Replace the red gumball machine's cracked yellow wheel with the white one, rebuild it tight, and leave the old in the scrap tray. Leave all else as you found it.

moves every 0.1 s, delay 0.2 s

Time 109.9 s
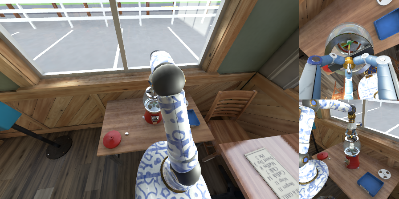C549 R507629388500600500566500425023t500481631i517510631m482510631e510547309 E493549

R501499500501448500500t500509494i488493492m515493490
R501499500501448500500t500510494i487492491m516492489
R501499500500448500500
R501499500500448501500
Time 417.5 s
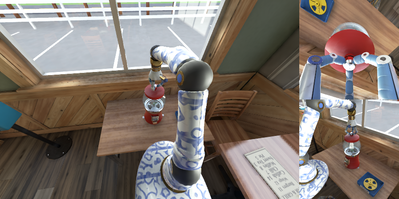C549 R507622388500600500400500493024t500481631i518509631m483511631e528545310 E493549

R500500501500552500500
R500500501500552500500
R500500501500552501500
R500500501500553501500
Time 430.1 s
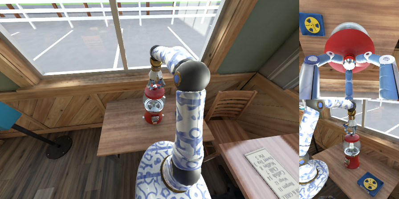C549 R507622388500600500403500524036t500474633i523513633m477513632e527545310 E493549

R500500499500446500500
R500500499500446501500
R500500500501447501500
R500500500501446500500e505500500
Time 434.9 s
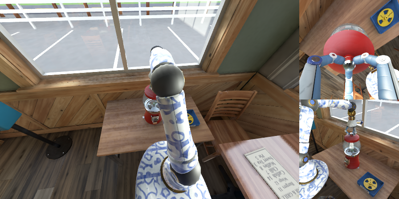C549 R507623388500600500545500411023t500480631i517509631m482510631e509546308 E493549

R501498500500496500500t500503499i496498498m504497498
R501498500500493500500t500499500i501500500m500500501
R500498500500489500500t500498500m500501500
R500498500500477500500t500498500i502501500m499501500
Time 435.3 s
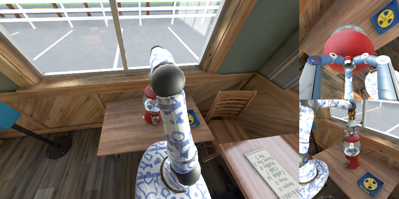C549 R507623387500600500548500413024t500480631i517510631m481509632e509546307 E493549

R500499500500465500500t500498500i502501500m499502499
R500499500500456500500t500497500i504502500m498502499
R500500500500450500500m498502499
R500500500500446501500i502501499
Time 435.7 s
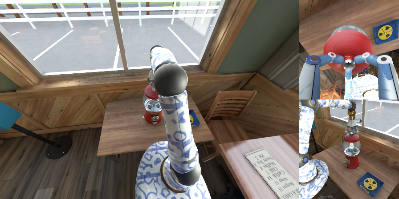C549 R507623388500600500579500439029t500477632i519511632m479511632e511546308 E493549

R500500500500445501500t500499500i501501500
R501500500500446500500t500499501m500501501
R500500500500447500500t500499501i501501501m500501501
R500500500501446500500t500499501
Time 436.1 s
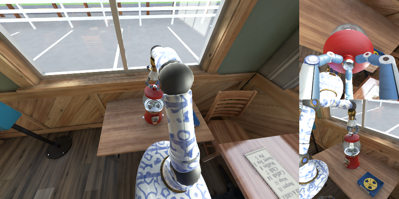C549 R507623388500600500599500515034t500475632i522512631m477512631e514545308 E493549

R500500500501447501500
R500499499500446500500
R500499500500446500500
R500500500500447500500
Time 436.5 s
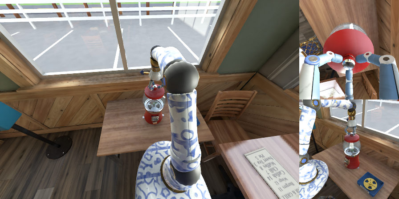C549 R507623388500600500557500582036t500474633i522513632m477513632e518545308 E493549

R500500500500447500500
R500500500500446500500
R500500500500446500500
R500500500500446501500
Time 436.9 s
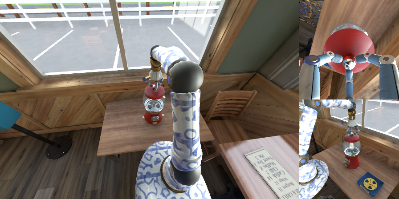C549 R507623388500600500480500598036t500474633i522513632m477513632e521545309 E493549

R500500500500446501500
R500500500501446500500
R500500500501446500500
R500500499500446500500
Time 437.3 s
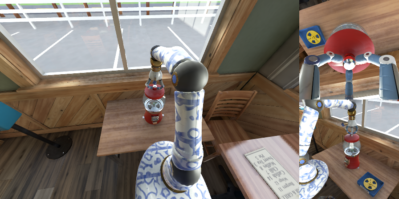C549 R507623388500600500415500552036t500474633i522513632m477513632e525545310 E493549

R500500500500446500500
R500500500501447500500
R500499500501447500500
R500499500500446500500
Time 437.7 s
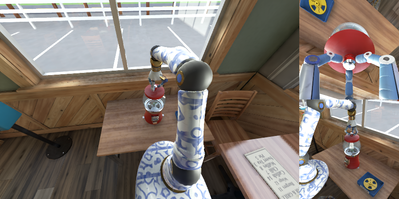C549 R507623388500600500404500473036t500474633i522513632m477513632e528545311 E493549

R500500500500446500500
R500500500501447500500
R500500499501451500500
R500500499500469500500
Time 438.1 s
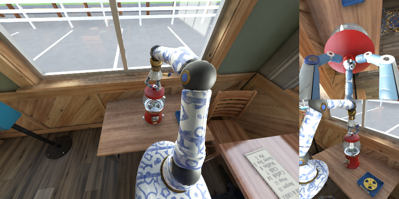C549 R507623388500600500445500416036t500474633i522513632m477513632e532546312 E493549

R500500500500489500500
hold
hold
R501499500t500503500i498499500m502499500
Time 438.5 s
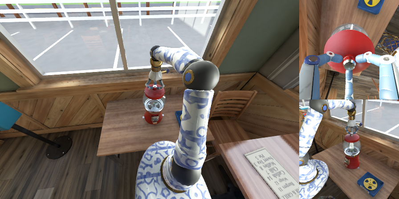C549 R507623388500600500490500401036t500474633i522513632m477513632e534546312 E493549

R501499500499501501500t500509500i493496500m507496500
R500499500499503501500t500506500i495497500m506497500
R500499500500505500500t500504497i494496496m506496496
R500500500500511500500t500509493i487492490m514492490
R500500500500518500500t500516488i479488481m521487481
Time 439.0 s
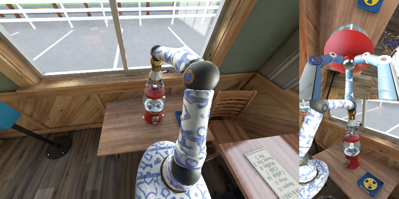C549 R507623388499600499487499401026t500479633i519511633m481511633e534546312 E493549

R500499500500531500500t500515490i479489484m520488484
R500498500499543500500t500511494i484492489m515490489
R500498500499548500500t500511493m515489488
R500498500499549499500t500513492i481491486m517488486
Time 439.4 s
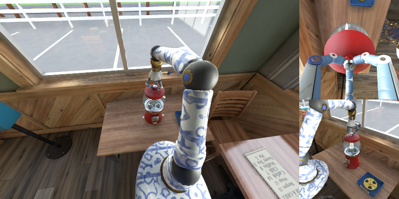C549 R507623388499600500467500406024t500481631i518509631m483511631e533546312 E493549

R500499500499549499500t500514490i479489483m519487483
R500499500499549500500t500515490i478489482m520486482
R500499500500549500500
R500499500499548500500
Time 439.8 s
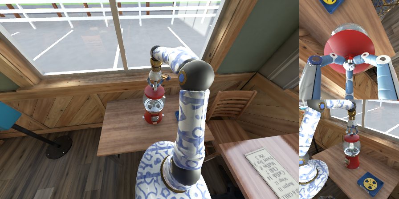C549 R507623388500600500409500459024t500481631i518509631m483511631e529545311 E493549

R500499501499548500500
R500499501499548500500
R500499501500542500500
R500499501500535500500
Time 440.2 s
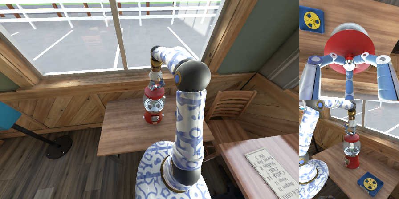C549 R507623387500600500405500531024t500481631i518509631m483511631e526545310 E493549

R500499501499533501500
R500499501499533501500
R500499501500532500500
R500499501500532500500
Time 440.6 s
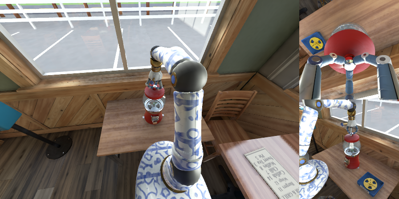C549 R507623387500600500437500578024t500481631i518509631m483511631e524545310 E493549

R500499501500532500500
R501499501500532500500
R501499501500532500500
R501499501500532500500
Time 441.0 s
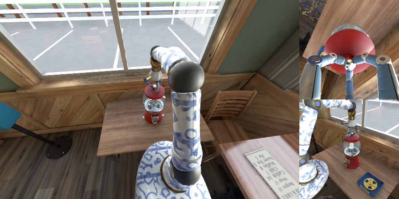C549 R507623387500600500481500598023t500480631i518509631m483511631e522545309 E493549

R501500501500532501500
R501500501500532501500
R501500501500532500500
R501500501500532500500
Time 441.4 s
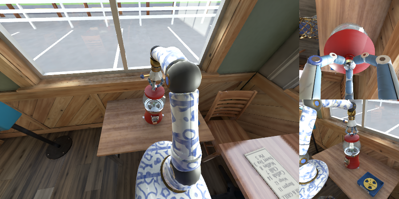C549 R507623387500600500530500596024t500480631i518509631m483510631e520545309 E493549

R501500501500532500500
R501500501500532500500
R501500501500532500500
R501500501500532500500i477490482m519485483
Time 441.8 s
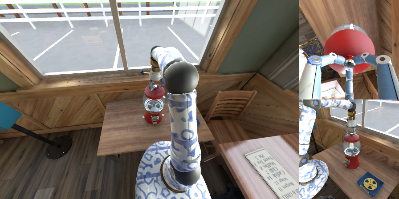C549 R507623387500600500571501570023t500480631i518509631m483510631e518545309 E493549

R501500501499533500500
R501500501499533500500
R501500501500532499500
R501500500500531499500t500516489i476494482m518483482
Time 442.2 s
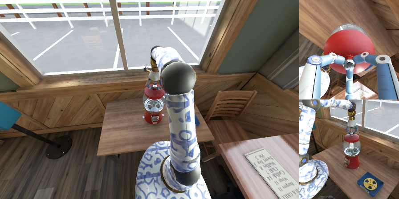C549 R507623387499600500596501529023t500480632i519507631m484511631e516545308 E493549

R501500500500524500500
R500500500500497500500i474499483m516480483
R500500500500489500500
hold
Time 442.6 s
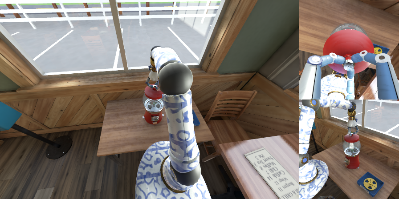C549 R507623387500600500599500487024t500480632i520503630m485514631e514545308 E493549

hold
Ri475499482m517479482
Rt500514490i478496484m515482485
R500499499t500506496i490498495m508492495
Rt500499500i500500501m501500500
Ri501501500m499500500
R500499500t500498500i501501500m498501500
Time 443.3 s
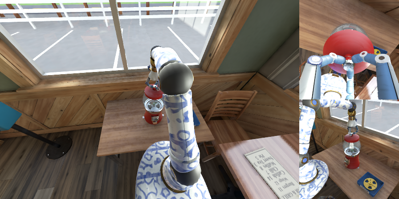C549 R507623387500600500600500497024t500480632i519504631m484513631e514545308 E493549

Rt500498500i502502500m498501500
R500498500t500495500i503503500m496502500
R500492500t500490500i508508501m490504502
R500485500t500488505i512511508m485506509
R501477500t500485512i513512514m486506513
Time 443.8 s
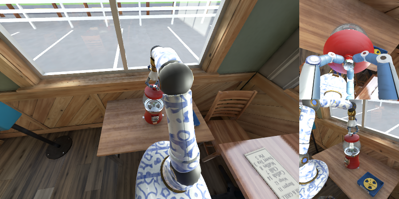C549 R507623388500600500600500497030t500477632i521506631m481514631e514545308 E493549

R501470499t500485513i511510512m486506512
R501469494i510508508m490504507
R502472486t500494503
R505479473m497501501
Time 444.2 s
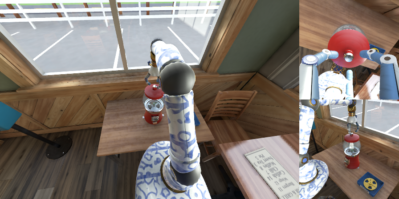C549 R507613387500600500600500496066t500459643i536519644m465522644e515544307 E493549

R508486460
R510492450t500498500
R511497446
R510499448
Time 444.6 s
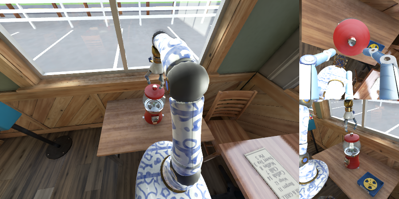C549 R509604376499600501600501496078t500454646i542524647m459524647e519538295 E493549

R508500454
R506500466
R504500478
R502500489
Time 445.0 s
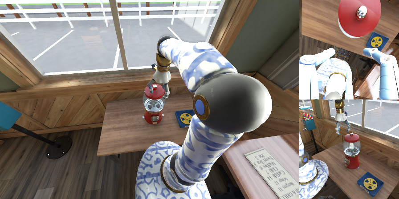C549 R513603354499600501600501496079t500452647i542524647m459524647e529532274 E493549

hold
hold
hold
hold
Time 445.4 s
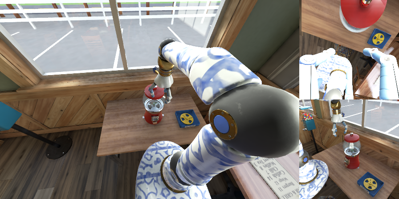C549 R515603348499600500600501496079t500452647i542524647m459524647e531532269 E493549

hold
hold
hold
hold
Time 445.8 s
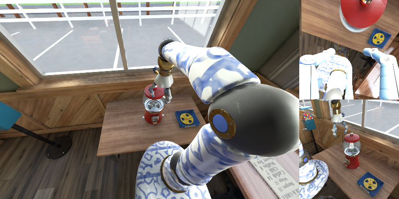C549 R515603348499600500600501496079t500452647i542524647m459524647e531532269 E493549

hold
hold
hold
hold
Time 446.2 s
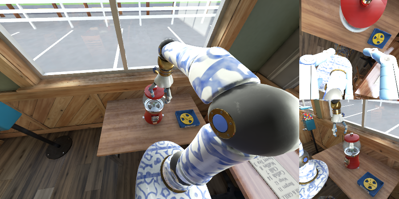C549 R515603348499600500600501496079t500452647i542524647m459524647e531532269 E493549

done
